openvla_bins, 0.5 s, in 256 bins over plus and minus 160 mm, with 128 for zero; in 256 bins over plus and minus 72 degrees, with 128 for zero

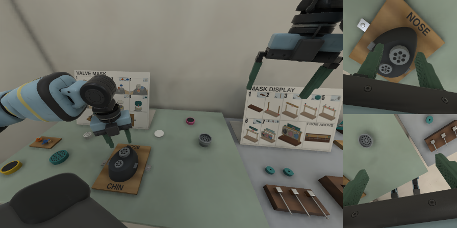R 280 -68 306, 0 80 60, 89 27 -37, 110. L -192 105 430, 0 80 60, 93 -21 29, 52. Base. Camera 444, 0 -80 -60

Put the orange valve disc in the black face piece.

128 128 128 128 128 128 255 118 112 138 128 128 128 121 128 128 128
